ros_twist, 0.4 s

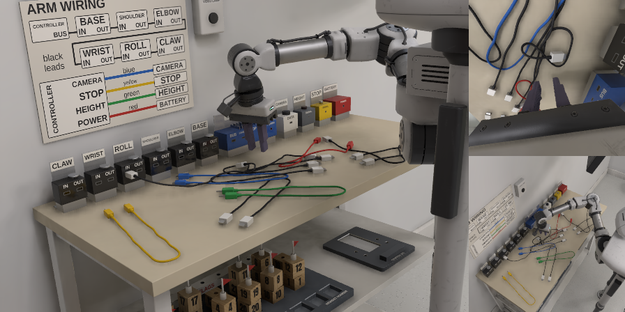R 695 12 56, 5 -19 -98, 97 24 0, 25. Base. Camera -255 920 460, 72 -63 -31, -67 -74 -6

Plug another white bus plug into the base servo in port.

twist: {linear: {x: -0.004, y: -0.008, z: -0.008}, angular: {x: 0.00, y: 0.00, z: -0.03}}
gripper: {position: 0.025}
cmd_vel: {linear: {x: 0.000, y: 0.000}, angular: {z: 0.000}}
